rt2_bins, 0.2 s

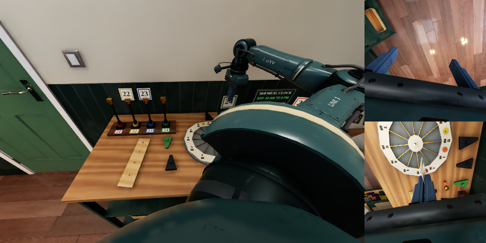R 214 -626 275, 1 0 -100, 70 -72 1, 1. L 291 438 286, 0 0 -100, -12 99 0, 110. Base. Head -53 40. Camera 80 -68 571, 46 -61 -64, -80 -60 0

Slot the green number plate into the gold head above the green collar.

0 169 145 132 128 129 125 255 128 128 128 128 128 128 0 128 128 128 128 128
